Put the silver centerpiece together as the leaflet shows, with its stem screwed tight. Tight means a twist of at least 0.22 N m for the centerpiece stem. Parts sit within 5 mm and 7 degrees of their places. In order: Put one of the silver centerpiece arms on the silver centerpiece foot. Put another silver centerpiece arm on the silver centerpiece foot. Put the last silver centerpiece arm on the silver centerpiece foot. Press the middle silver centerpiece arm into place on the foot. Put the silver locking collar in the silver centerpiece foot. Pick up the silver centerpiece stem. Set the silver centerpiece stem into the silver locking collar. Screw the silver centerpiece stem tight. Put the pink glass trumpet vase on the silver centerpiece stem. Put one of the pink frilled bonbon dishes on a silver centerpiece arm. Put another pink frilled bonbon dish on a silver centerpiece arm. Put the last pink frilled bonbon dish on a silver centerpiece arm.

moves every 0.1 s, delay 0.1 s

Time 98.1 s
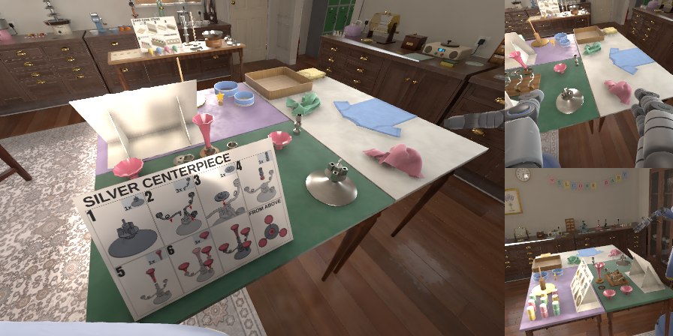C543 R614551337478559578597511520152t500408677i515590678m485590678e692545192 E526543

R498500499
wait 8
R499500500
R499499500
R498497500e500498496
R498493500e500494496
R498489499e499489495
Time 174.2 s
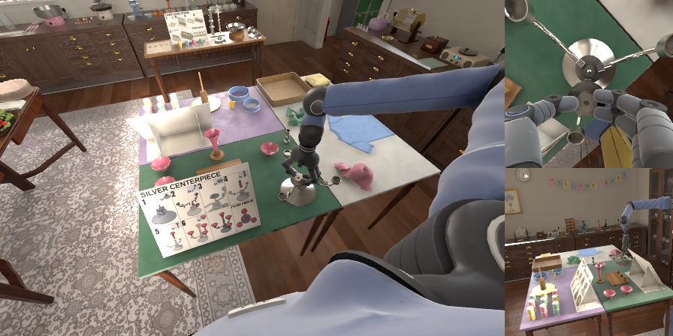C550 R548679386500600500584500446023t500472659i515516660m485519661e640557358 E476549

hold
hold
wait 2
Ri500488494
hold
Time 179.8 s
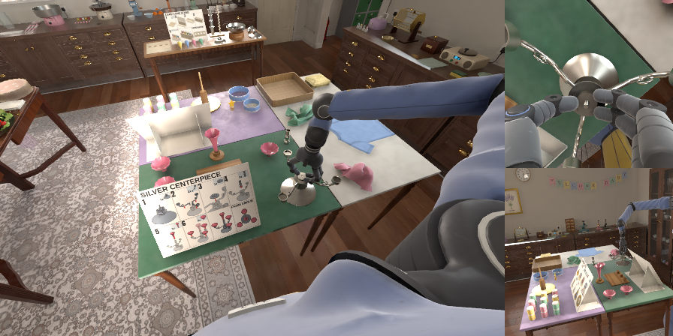C550 R554688395497600501584503446023t500472659i515516661m485519661e644560354 E476549

Rt500494500i500511500m500508500
Rt500496499i500512499m500509499
Rt500500499m500507499
R498498498
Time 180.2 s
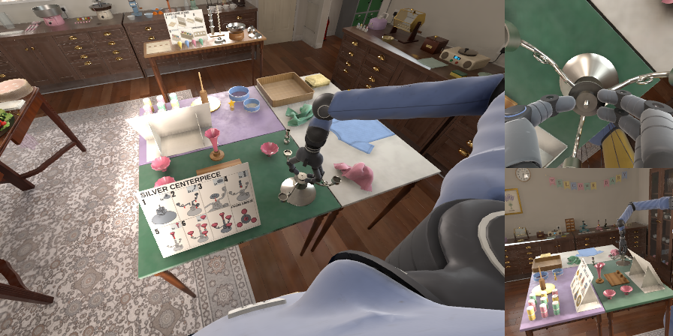C550 R554688395497600501584503446038t500466659i515526661m485527660e644560354 E476549

R498490497m500501500
R497482497t500501500
R497478498
R498479499
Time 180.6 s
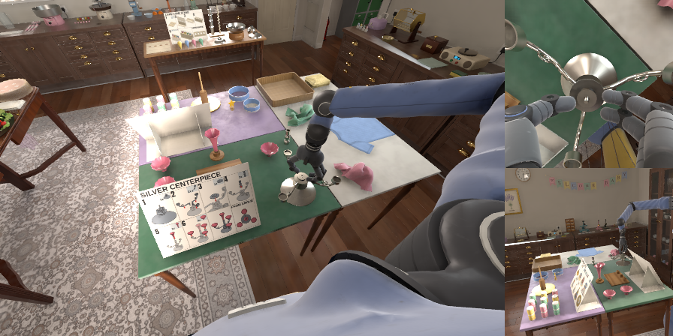C550 R554683395497600501584504446039t500468658i515530660m485530660e645558353 E476549

R498488499
R498497498499500499500
hold
hold
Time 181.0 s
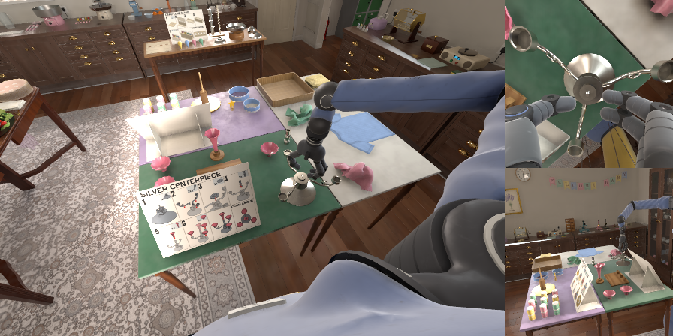C550 R554678395497600501584503446038t500468658i515530660m485530660e645557353 E476549

hold
R499500498
R500500498
hold
hold
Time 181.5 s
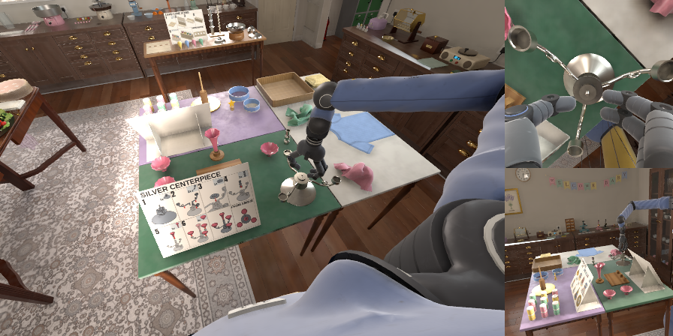C550 R554678395497600501584503446038t500468658i515530660m485530660e645557353 E476549

R498498506500498500500t500499500i500502500m500502500
R497496516500495500500t500493504i500510508m500510508
R496494531500491499500t500490511i500509510m500509510
R495492545500487499500t500489511e490496510
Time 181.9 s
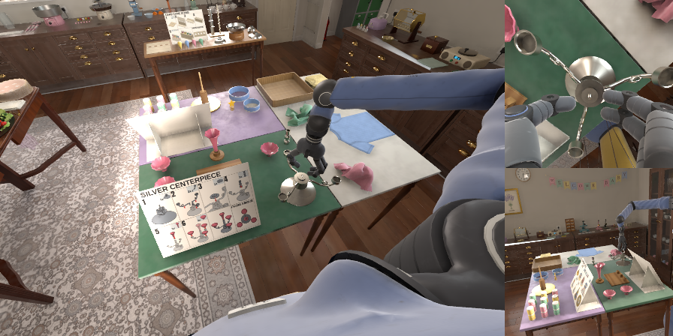C550 R553677400497600500587503451047t500465660i515535664m485535664e642557356 E476549

R494492555500484499500t500493508i500505506m500505506e485495514
R493493559501483499500e481497517
R494497560501482499500m500503502e478500518
R494499560501482499500e475501519
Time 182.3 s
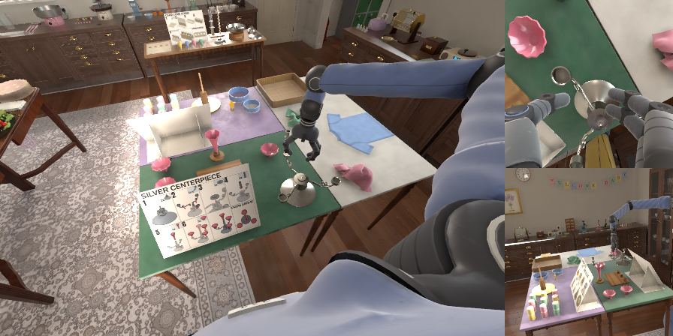C550 R551676425498600499597502474063t500456671i515542672m485542672e630556366 E476549

R494501560501482499500e471501521
R494504560502483499500e467504522
R494506560502483499500e463505523
R494511558501483499500e457507524
